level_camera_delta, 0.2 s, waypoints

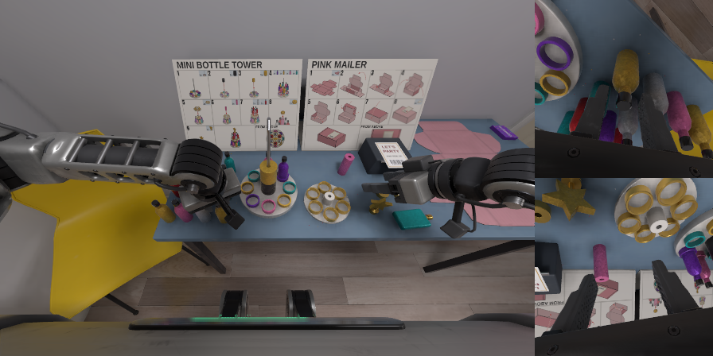R 267 345 251, -28 79 55, -89 0 -45, 61. L -125 398 222, -12 97 23, -89 0 -46, 34. Base. Head 0 53. Camera 489, 0 80 61, 100 0 0

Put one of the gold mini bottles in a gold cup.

L500500500500500500475 B500500500
